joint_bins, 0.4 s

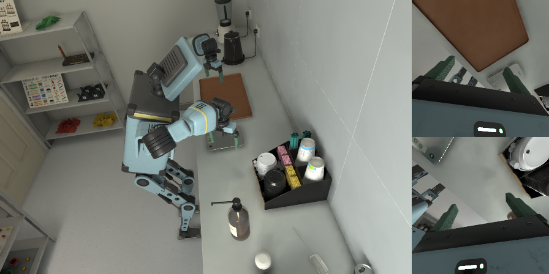R joints 7 135 33 120 -48 78 -16, 379 -279 247, -1 0 -100, 87 -50 -1, 109. L joints 139 61 -86 120 115 -106 102, 381 283 247, 1 -1 -100, 64 -77 1, 110. Torso joints 437. Base. Camera 367 -1182 1165, -5 72 -69, 99 -7 -15

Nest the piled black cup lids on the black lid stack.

done
